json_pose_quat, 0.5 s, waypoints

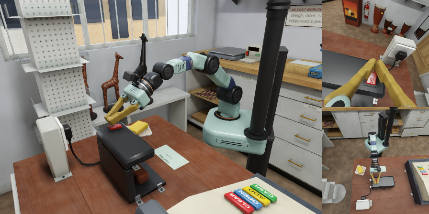R 363 466 177, 47 73 -49, 84 -54 0, 0. Camera 18 950 472, 33 -85 -41, -94 -35 -3
{"arm": {"position": [0.363, 0.466, 0.177], "rotation": [0.242, -0.757, -0.413, -0.445], "gripper": 0.000}}

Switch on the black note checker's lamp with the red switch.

{"arm": {"position": [0.364, 0.468, 0.164], "rotation": [0.242, -0.755, -0.412, -0.448]}}
